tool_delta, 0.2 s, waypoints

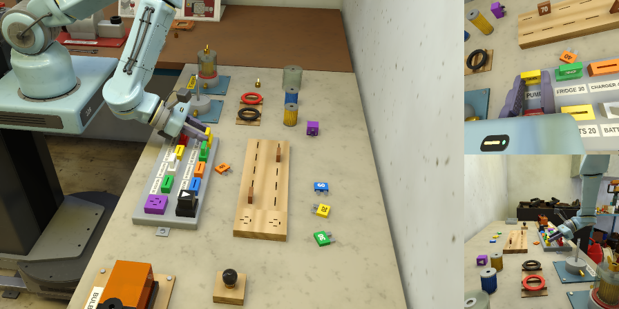R -69 568 809, 87 49 -10, -12 1 -99, 27. Camera 620, 0 61 79, 100 0 0

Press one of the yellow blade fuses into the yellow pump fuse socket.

R499499502500497500473
